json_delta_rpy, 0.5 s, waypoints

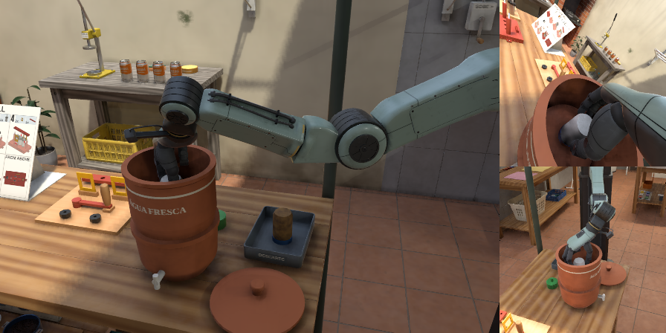R 837 -52 226, 0 0 -100, 33 -94 0, 53, tips 17 19 149, 31 91 150, 9 92 150, -13 52 68. Camera 666 775 681, -1 -89 -45, -100 2 -1

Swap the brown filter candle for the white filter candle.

{"arm": {"position": {"x": -6.3, "y": -12.8, "z": 87.0}, "rotation": {"roll": -0.1, "pitch": 0.1, "yaw": 10.5}, "grip": 0.65, "thumb": {"thumb_x": 2.3, "thumb_y": -10.2, "thumb_z": 0.0}, "index": {"index_x": -0.7, "index_y": 12.6, "index_z": 0.0}, "middle": {"middle_x": 0.0, "middle_y": 11.7, "middle_z": 0.0}, "ring": {"ring_x": 0.1, "ring_y": -2.9, "ring_z": 10.3}}}
